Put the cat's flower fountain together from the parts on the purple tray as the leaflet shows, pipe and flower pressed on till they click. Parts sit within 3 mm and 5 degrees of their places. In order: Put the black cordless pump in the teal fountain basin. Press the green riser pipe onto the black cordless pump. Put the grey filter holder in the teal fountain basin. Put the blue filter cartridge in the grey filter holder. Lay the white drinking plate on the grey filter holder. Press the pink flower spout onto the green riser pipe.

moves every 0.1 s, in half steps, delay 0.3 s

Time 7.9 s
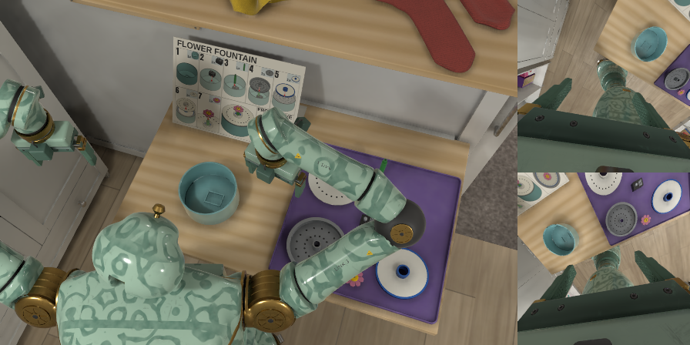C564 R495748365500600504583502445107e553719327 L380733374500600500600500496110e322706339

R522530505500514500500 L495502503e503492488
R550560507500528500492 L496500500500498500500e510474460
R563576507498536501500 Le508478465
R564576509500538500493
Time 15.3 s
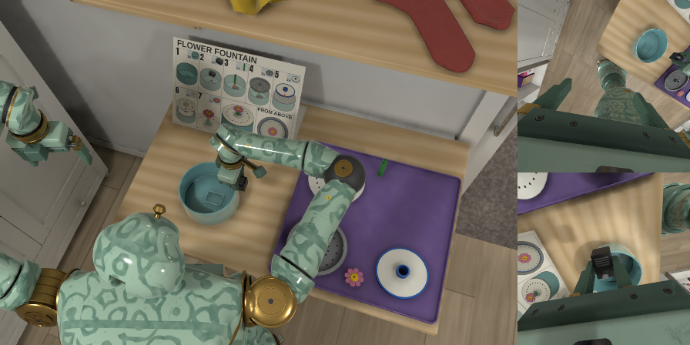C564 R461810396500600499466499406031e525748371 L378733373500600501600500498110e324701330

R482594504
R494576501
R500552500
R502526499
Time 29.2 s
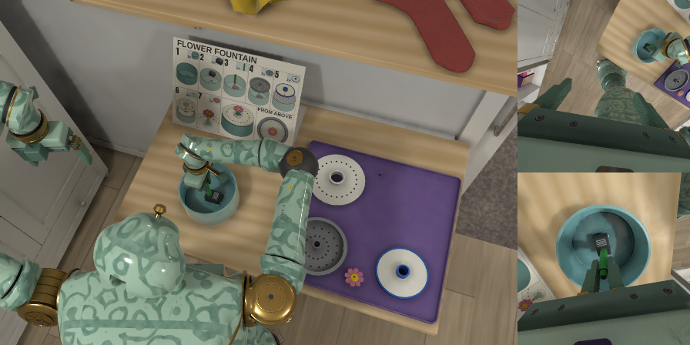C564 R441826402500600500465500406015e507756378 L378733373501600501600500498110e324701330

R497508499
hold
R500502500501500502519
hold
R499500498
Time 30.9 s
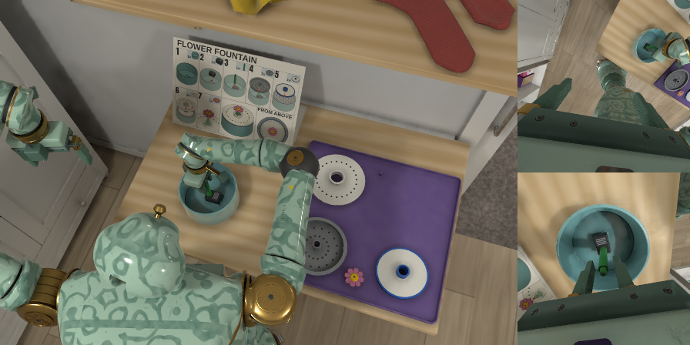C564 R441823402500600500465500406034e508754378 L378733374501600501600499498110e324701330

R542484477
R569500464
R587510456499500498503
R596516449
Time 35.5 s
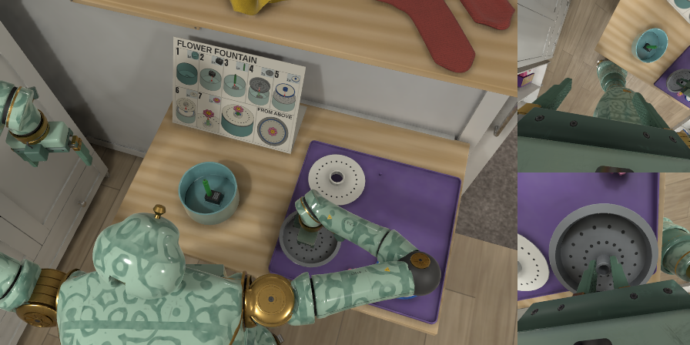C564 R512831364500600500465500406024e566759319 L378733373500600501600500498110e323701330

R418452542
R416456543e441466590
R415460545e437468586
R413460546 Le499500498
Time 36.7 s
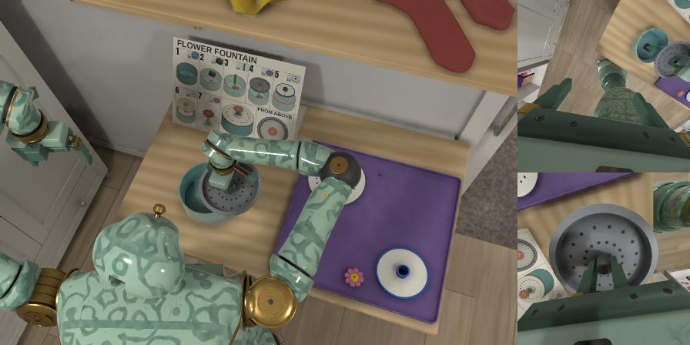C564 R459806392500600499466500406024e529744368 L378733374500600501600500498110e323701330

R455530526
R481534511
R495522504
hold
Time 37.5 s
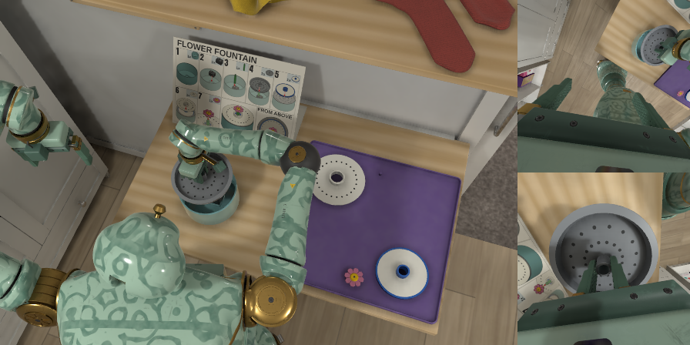C564 R440811402500600500466500406024e508747377 L378733373501600501600500498110e323701330

R504528498
R502522499
R500524500
R499532498
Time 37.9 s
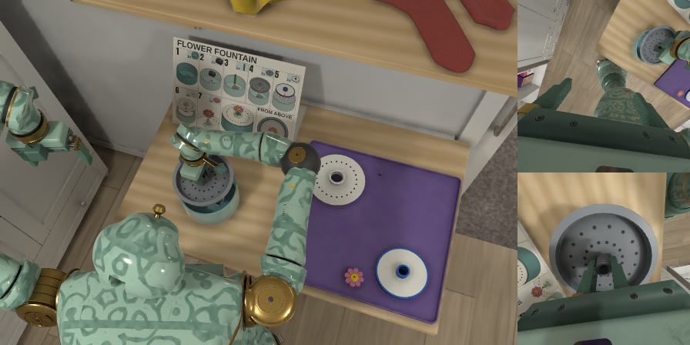C564 R441815402500600500465500406024e508749377 L378733373501600501600500498110e323701330

R501546497
R499556498
R499548498
R499532498
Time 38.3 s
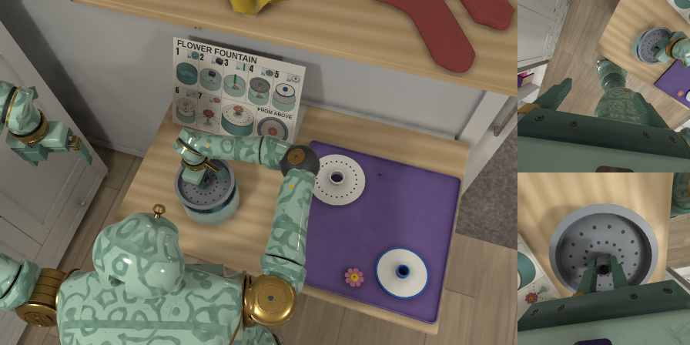C564 R441822402500600500465500406024e508753378 L378733373501600501600499498110e323701330

R499526498
R497508499
hold
hold
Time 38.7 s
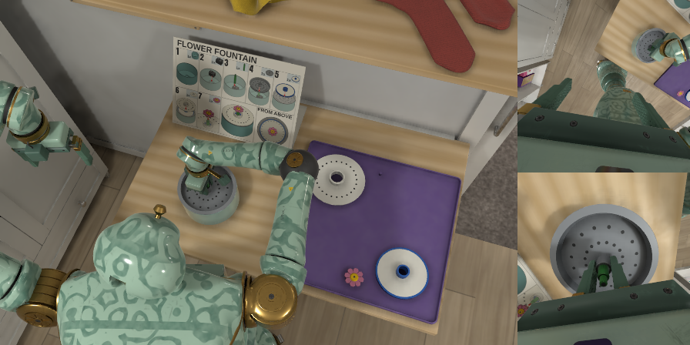C564 R441831401500600500465500406024e507759378 L378733373500600501600500498110e323701330

R499502498501500502519
hold
R500500500
hold
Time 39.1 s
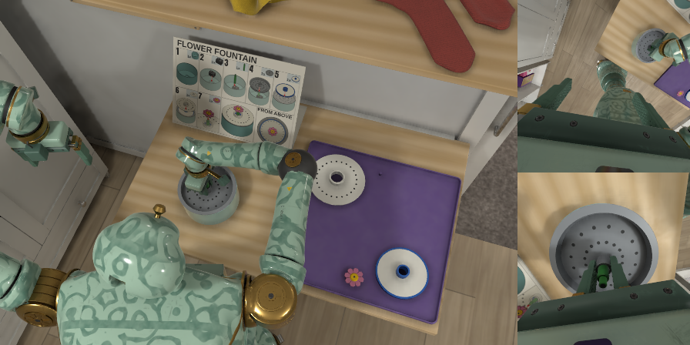C564 R441831402501600500465500406024e507759378 L378733373500600501600500498110e323701330

R500498500
hold
hold
hold
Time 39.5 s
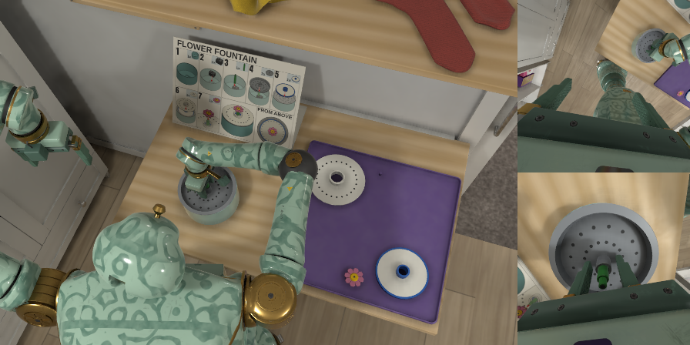C564 R441831402500600500465500406043e507759378 L378733373501600501600499498110e323701330

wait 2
R500480500
R502462499
R507462497
R516470492
R541480480
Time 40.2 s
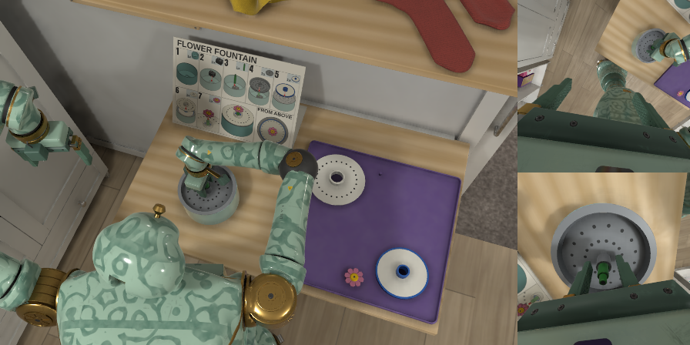C564 R441829402500600500465500406043e507758378 L378733374501600501600499498110e323701330

R569488469
R587494460
R596498456
R598500455
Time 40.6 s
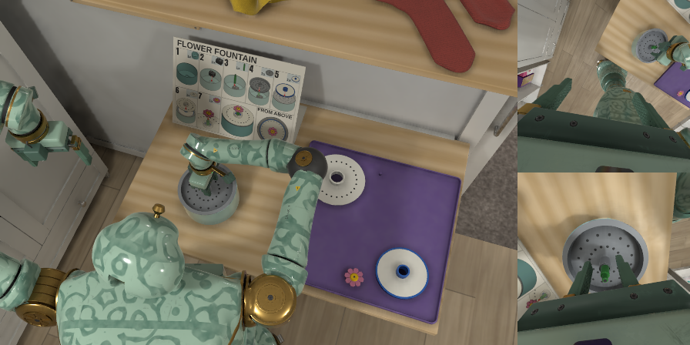C564 R447823399500600501465501406043e512754376 L378733374501600501600499498110e323701330

R598502455
R597502453497500499500
R600502454497500499504
R600504454
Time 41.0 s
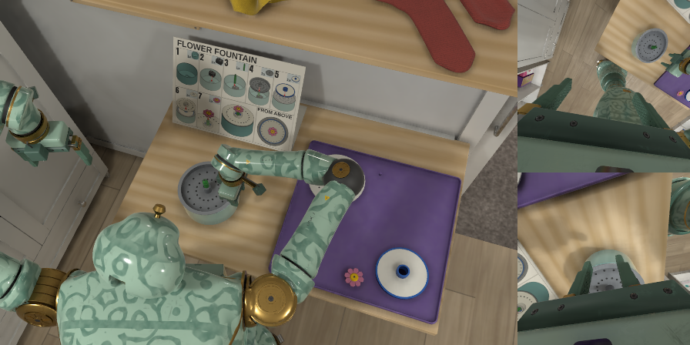C564 R470823388500600501465501406043e537752364 L378733373501600501600499498110e323701330

R600506454499500498503
R600506454
R600506454
R598506455497500499503
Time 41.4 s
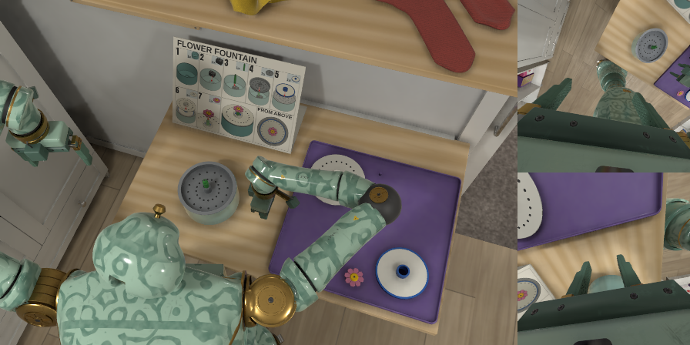C564 R489823380499600501465500406050e550752351 L378733373501600501600499498110e323701330

R600506454497500499505
R598508455
R598510455499500498503
R600508454
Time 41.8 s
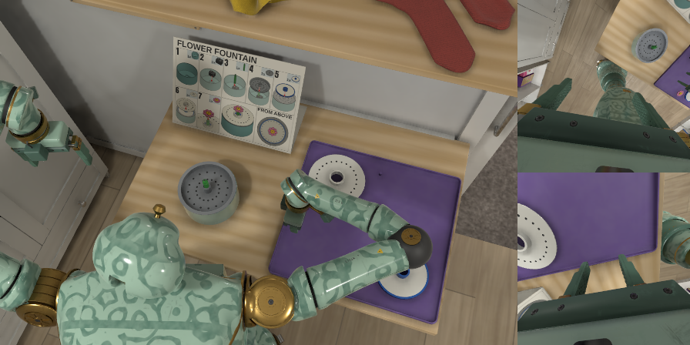C564 R510825370499600500466500406055e564755328 L378733373501600501600499498110e323701330

R601508456499500498503
R601512456
R600514454e485522409
R600514454e482518422
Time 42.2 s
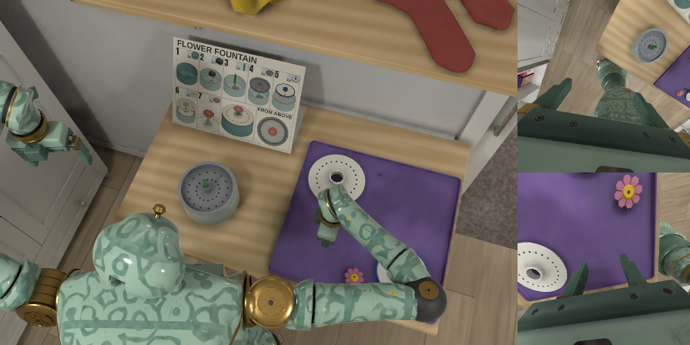C564 R534827359499600501466500406061e568763296 L378733373501600501600499498110e323701330

R601514456e482510435
R600516454e482506444
R598520455e484502452
R595526457e487502469
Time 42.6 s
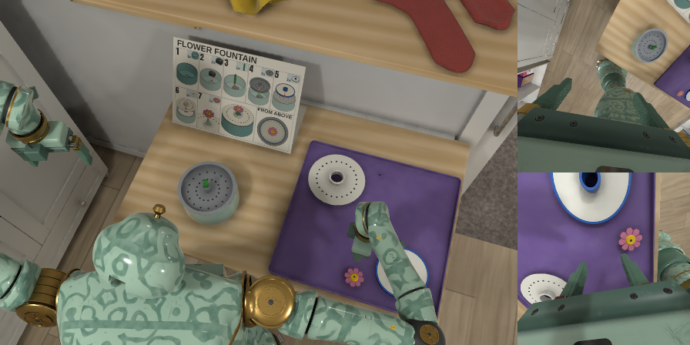C564 R555830350499600500466500406061e564767278 L378733373501600501600499498110e323701330

R587530460e491500476
R564532471e495502489
R537530484e497504495
R516516492e499502498
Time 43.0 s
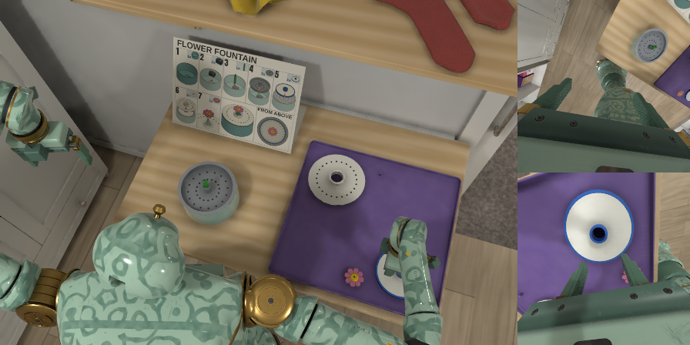C564 R572834342499600500466500406061e562768272 L378733373501600501600499498110e323701330

R505504497e500500500
Re500500500
R500500500
hold
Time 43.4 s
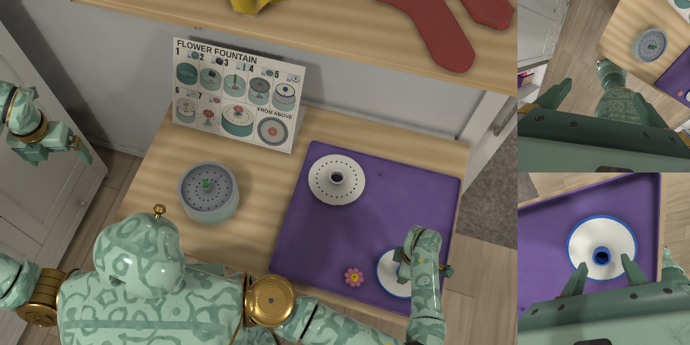C564 R579839339500600500466500406061e561768270 L378733373501600501600500498110e323701330

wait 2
R503516501
R504532505
R504534505
R501526502
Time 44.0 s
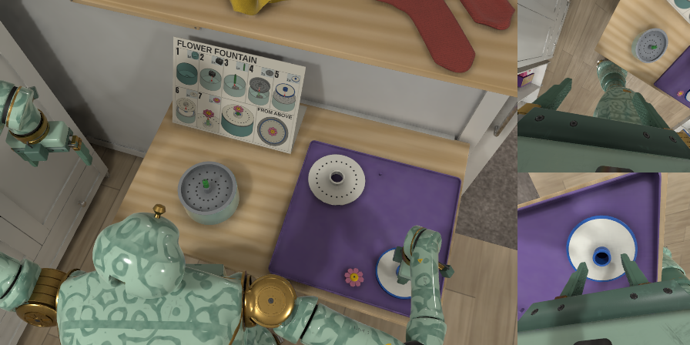C564 R580841339500600500466500406061e561768271 L378733373501600501600499498110e323701330

R499514498
R499504498500500500460
R499502498500500500460
R500502500500500500460
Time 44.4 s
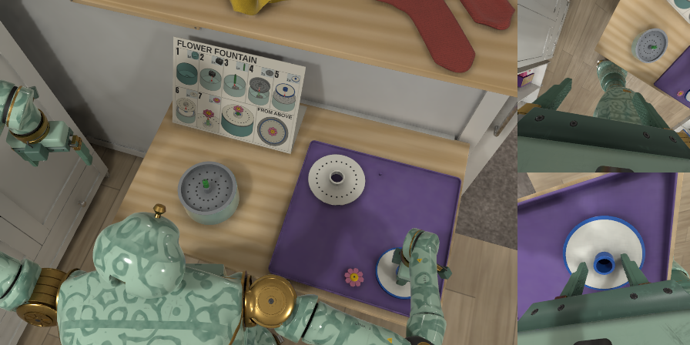C564 R580846339500600500466500406061e562769273 L378733373501600501600500498110e323701330

R500502500500500500490
R500502500500500500490
R500502500500500500490
hold
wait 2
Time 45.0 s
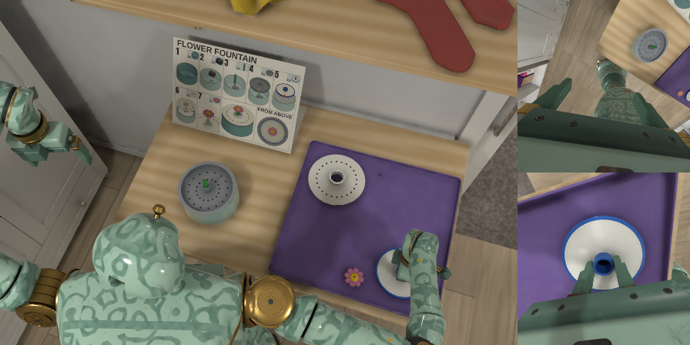C564 R580847339500600500465500406035e562769273 L378733373501600501600499498110e323701330

hold
R498482501e497504495
R491460504
R467446514
R439440525
R420446536e507494514
R409454542500500500500e511498528
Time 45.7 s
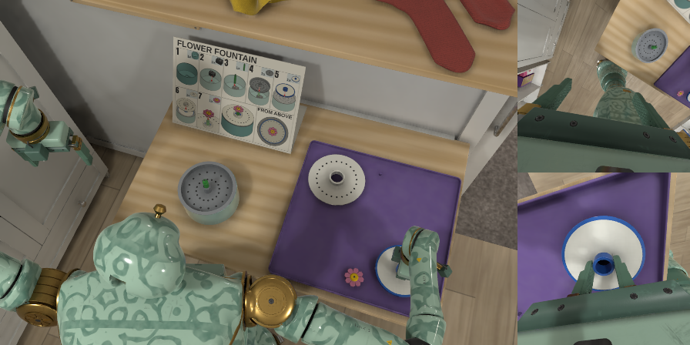C564 R579841340500600500465500406035e562769272 L378733373500600501600500498110e323701330

R405460543e515496540
R403464542e516496552
R401466543
R401470543
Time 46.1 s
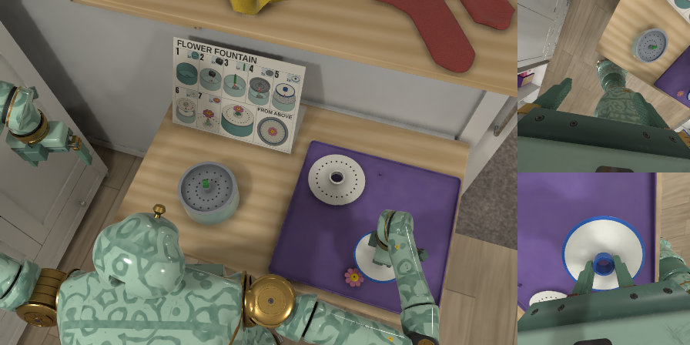C564 R558829349501600500465500406035e564767277 L378733373500600501600500498110e323701330

R401472543
R401472543
R399472544
R397474545
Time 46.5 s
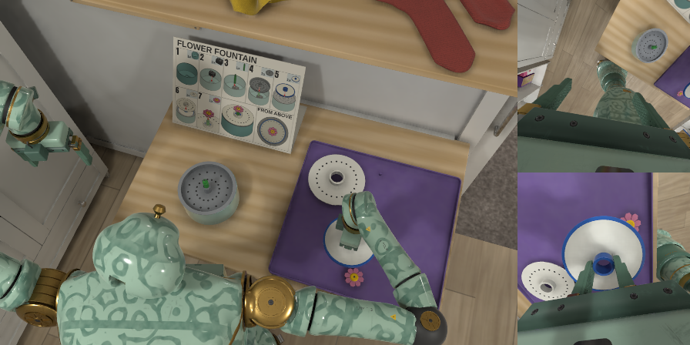C564 R540823357501600500465500406035e567765288 L378733373500600501600500498110e324701330

R399476544
R399476544e474462617
R399478544e461458617
R399478544
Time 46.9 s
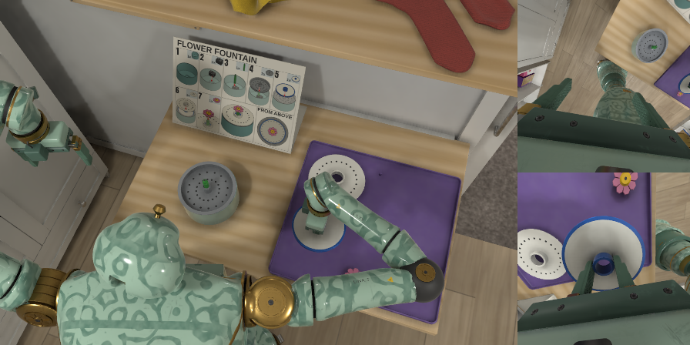C564 R516817368501600500465500406035e567757317 L378733373500600501600500498110e324701330

R399480544
R397482545
R397482545
R397482545
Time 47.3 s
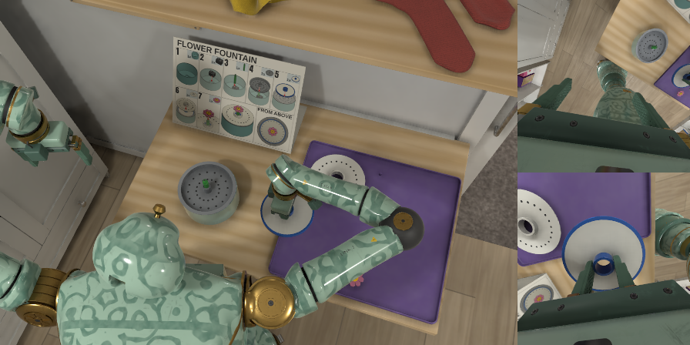C564 R495813378501600500466500406035e556750342 L378733373500600501600500498110e323701330

R397484545
R397486545
R397488545
R397492545
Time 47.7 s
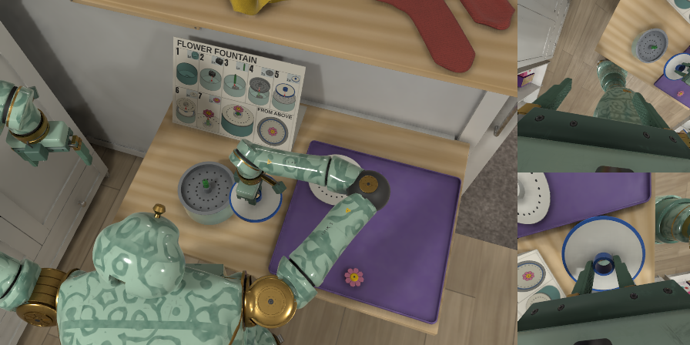C564 R473809387501600499466500406035e539747361 L378733373500600501600500498110e323701330

R398498547
R407504543
R431514531
R458520518
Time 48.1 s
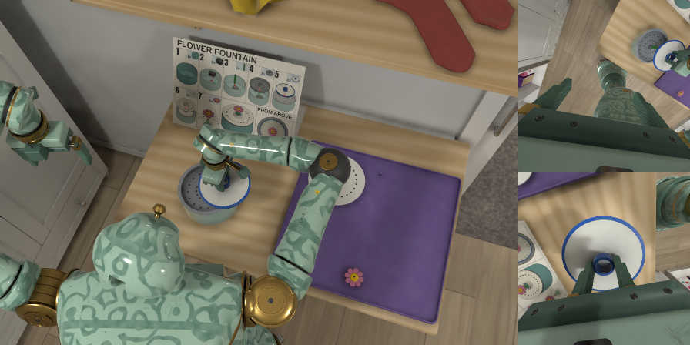C564 R451807397501600499466499406035e519746373 L378733373500600501600500498110e323701330

R482514509503500501500
hold
R500500500
hold
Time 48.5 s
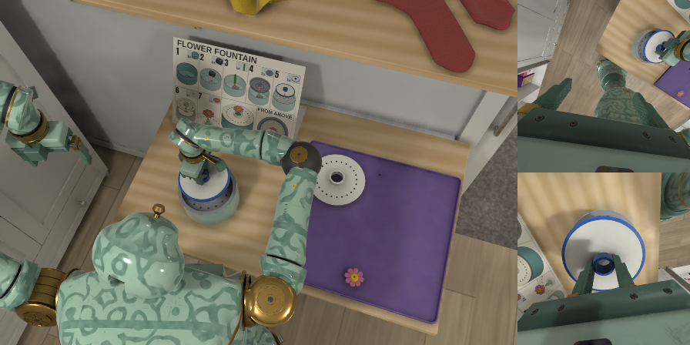C564 R441810402500600499466499406035e509748377 L378733373500600501600500498110e323701330

R500504500
R500522500
R501540497
R501544497
R499540498
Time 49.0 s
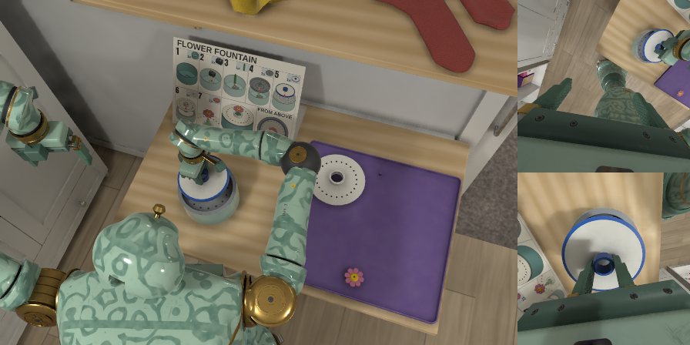C564 R441812402500600500466500406035e508749377 L378733373501600501600499498110e323701330

R499530498
R499522498
R500524500
R502532499
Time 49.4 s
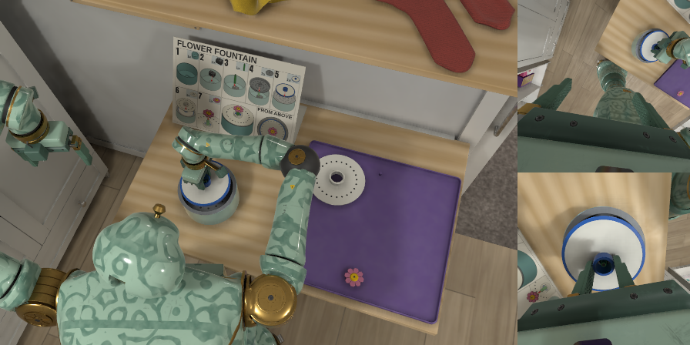C564 R441821402500600500466500406035e508755378 L378733373501600501600499498110e323701330

R501534497
R499528498
R499516498
hold
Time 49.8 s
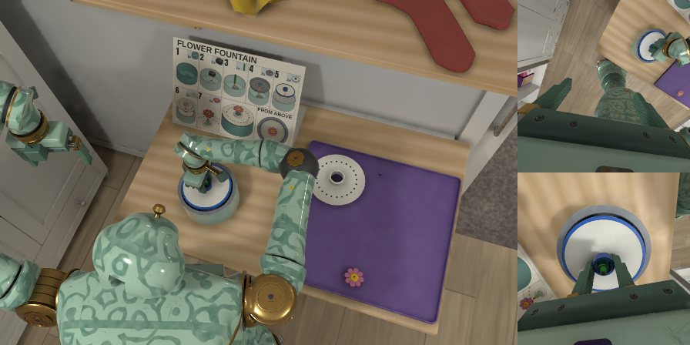C564 R441826402500600500466500406035e508757378 L378733373501600501600499498110e323701330

hold
R500500500500500500519
hold
hold
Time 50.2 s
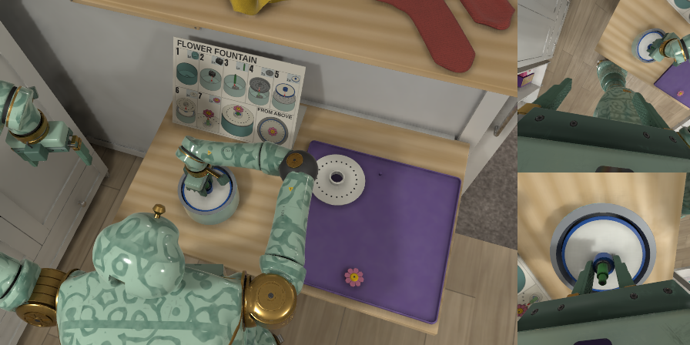C564 R441830402500600500466500406035e507760378 L378733373501600501600499498110e323701330

hold
hold
hold
hold
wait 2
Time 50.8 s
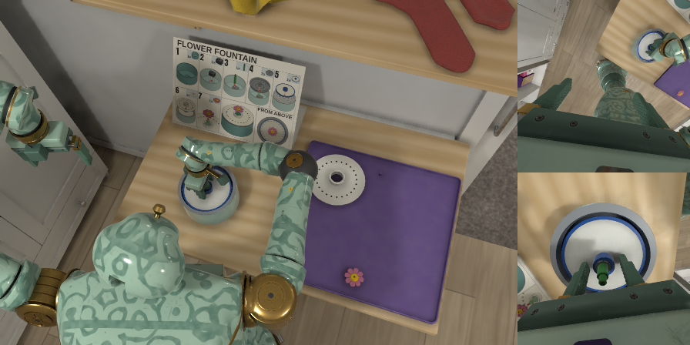C564 R441830402500600500466500406054e507760378 L378733373501600501600499498110e323701330

hold
R502480499
R504462500
R521460503
R545468505
R573480509
R596492511
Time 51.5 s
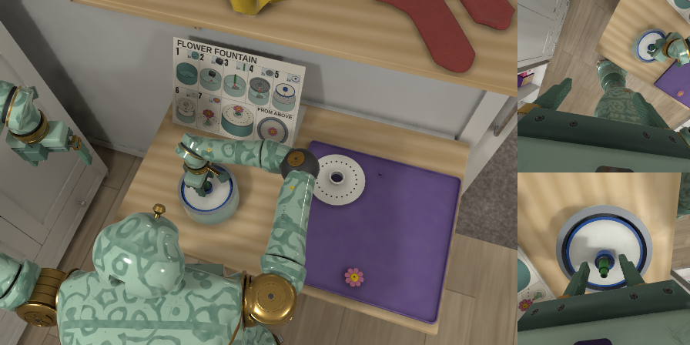C564 R442825402500600500466500406054e508757378 L378733373501600501600499498110e323701330

R606502513
R606506513500500500505
R606510513
R606512513499500498507
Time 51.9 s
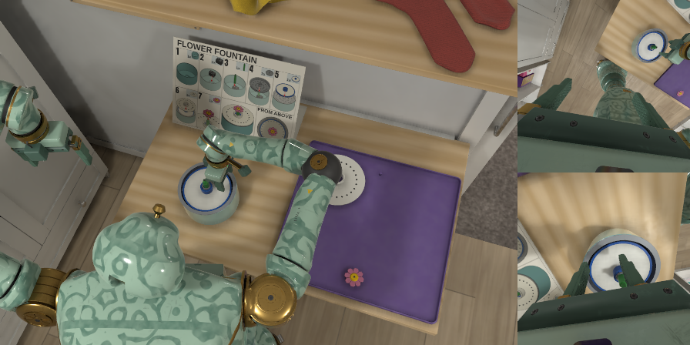C564 R459822404500600500466500406054e520754374 L378733373501600501600499498110e323701330

R604514514
R604516514499500498504
R604518514
R604518514502500499504
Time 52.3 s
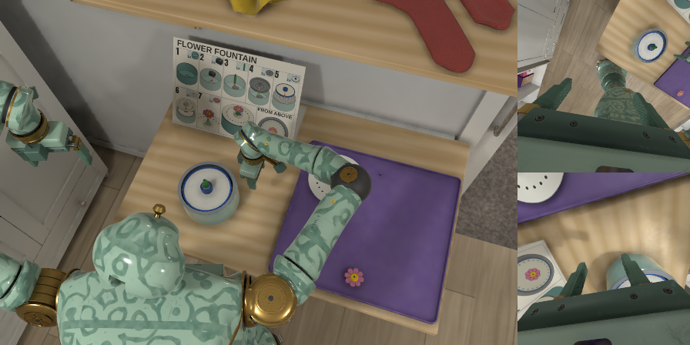C564 R482824407500600500466500406063e536754365 L378733373501600501600499498110e323701330

R604520514
R604520512
R604522512
R602526513
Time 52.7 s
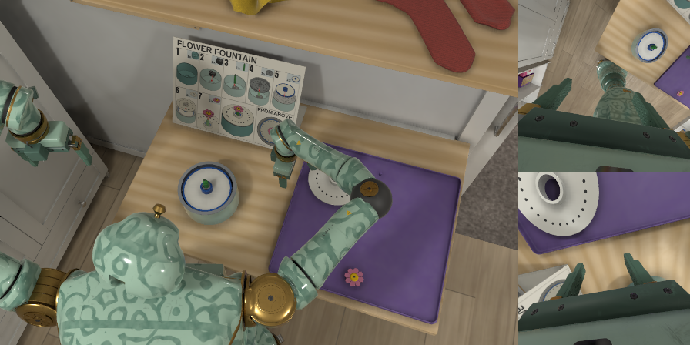C564 R507829410500600500466500406071e549756354 L378733373501600501600499498110e323701330

R599530512
R590530512
R566528508
R538524506
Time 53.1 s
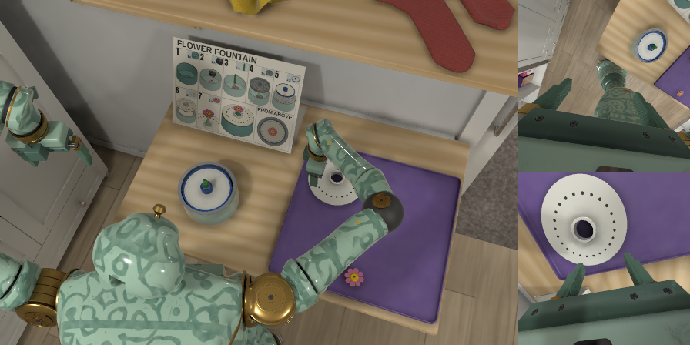C564 R530835413500600500466500406071e553759348 L378733373501600501600499498110e323701330

R516514501
hold
R500498500
hold
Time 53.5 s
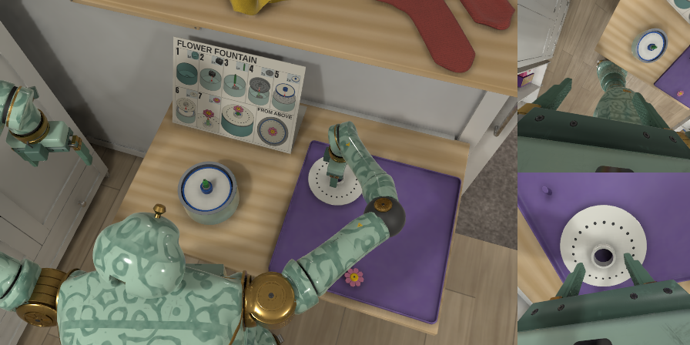C564 R540840414500600500466500406071e554761347 L378733373501600501600499498110e323701330

hold
R499514498
R499528498
R499528498
R499518498500500500500
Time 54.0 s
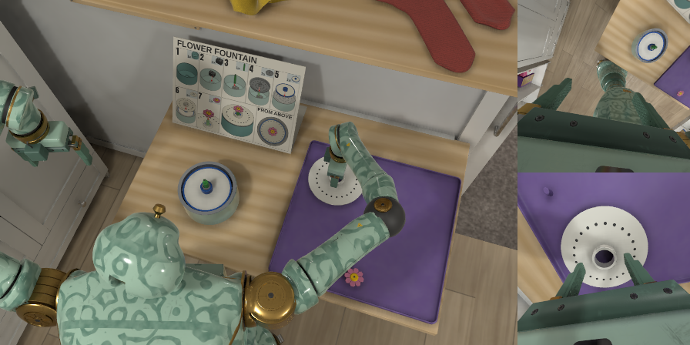C564 R540840415500600501466501406071e554761347 L378733373501600501600500498110e323701330

R501512497
R502506499500500500460
R500502500500500500460
R500500500500500500460
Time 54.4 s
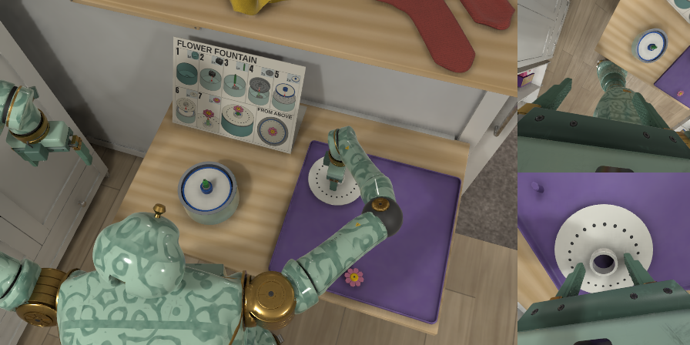C564 R540846414500600500466500406071e553764348 L378733373501600501600500498110e323701330

R499500498500500500490
R499500498500500500490
R500500500500500500490
hold
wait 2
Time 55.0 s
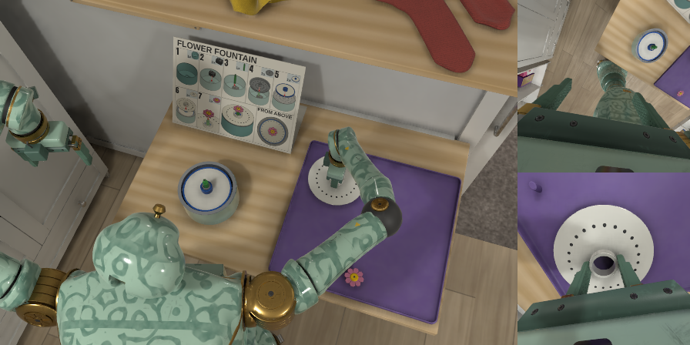C564 R540846414500600500466500406047e553764348 L378733373501600501600499498110e323701330

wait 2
R497482499
R490460498
R466442494
R438438490
R417438489
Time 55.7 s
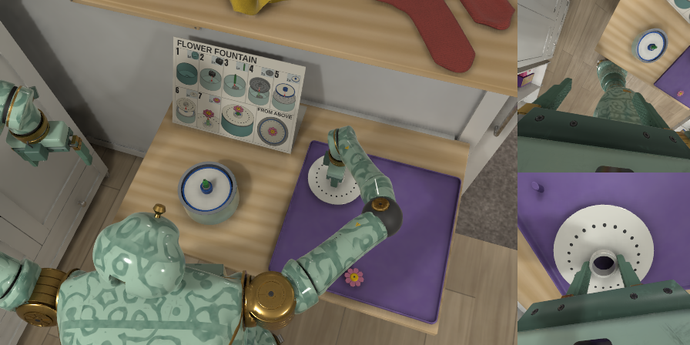C564 R539844414500600500466500406047e553764348 L378733374500600501600500498110e323701330

R405444488
R400448486
R397450485e477474527
R398452487e469468533
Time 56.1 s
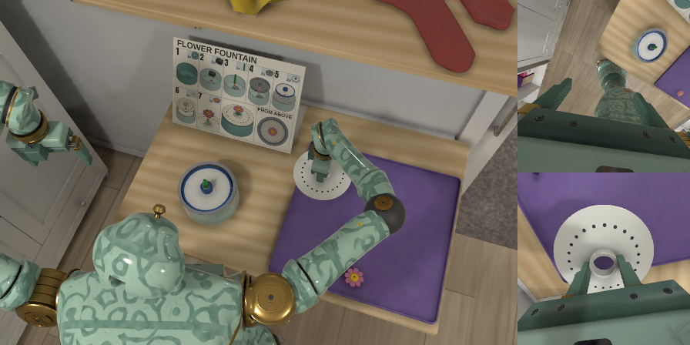C564 R525831413500600501466501406047e553758348 L378733373500600501600500498110e323701330

R398456487e466472534
R396456486e462480536
R396460483e457484539
R396460486
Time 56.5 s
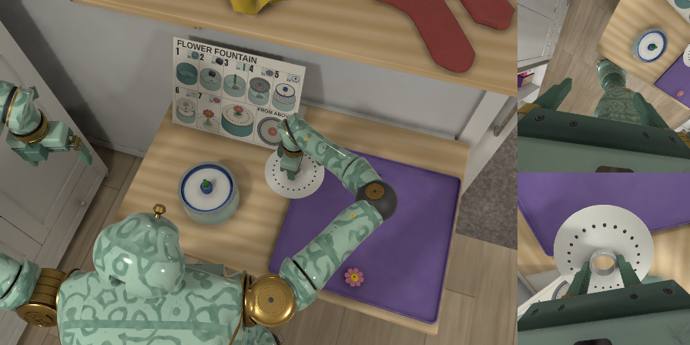C564 R501819410500600500466500406047e547751355 L378733373500600501600500498110e323700330

R396464486
R396466486
R396470486
R391474486
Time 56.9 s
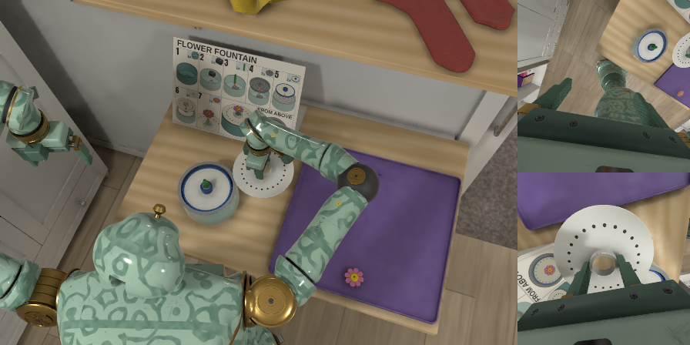C564 R478811406500600500466500406047e536747364 L378733373500600501600500498110e323701330

R391482486
R397496485
R411512485
R440526491
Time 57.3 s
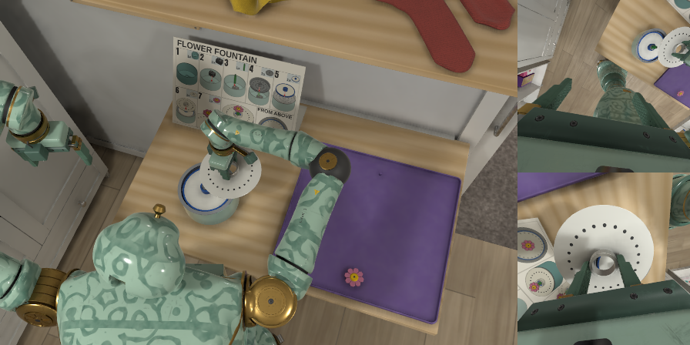C564 R458806404500600500466500406047e524745371 L378733373500600501600500498110e323701330

R471530496
R490522498
hold
hold
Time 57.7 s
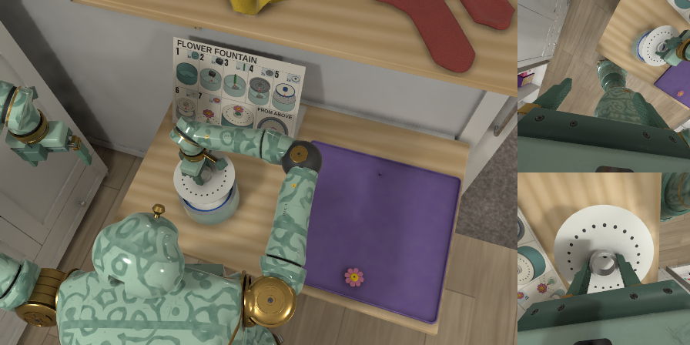C564 R441810402500600499466500406047e508747377 L378733373501600501600500498110e323701330

hold
R502498499
hold
R504498498
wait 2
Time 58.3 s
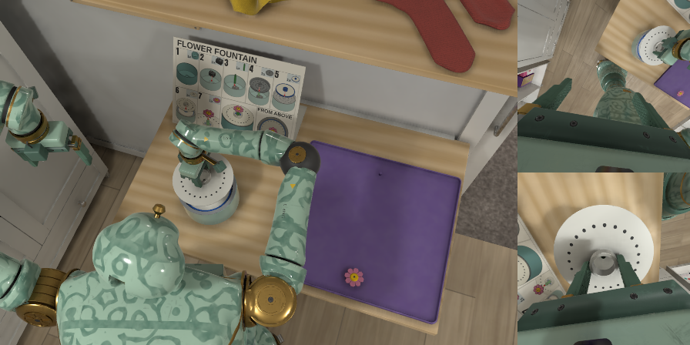C564 R441811402500600500466500406047e508748377 L378733373501600501600499498110e323701330

hold
R500516500
R501536497
R501546497
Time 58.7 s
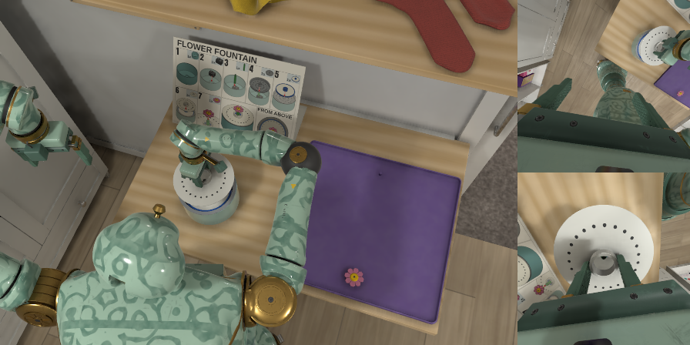C564 R441811402500600500466500406047e508748377 L378733373501600501600499498110e323701330

R502546499
R499538498
R499524498
R500516500
